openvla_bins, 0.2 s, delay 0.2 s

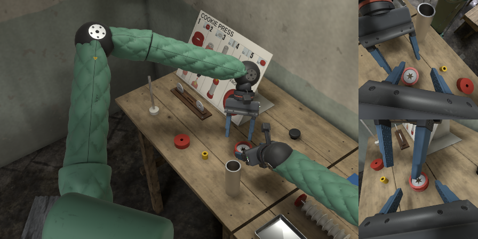R 242 106 1388, -23 -2 97, 93 -30 22, 84. L 202 53 1383, -10 98 17, -96 -14 25, 66. Base. Camera 1117, -7 -72 -69

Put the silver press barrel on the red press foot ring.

128 128 128 128 128 128 196 112 131 101 152 145 131 170 128 128 128
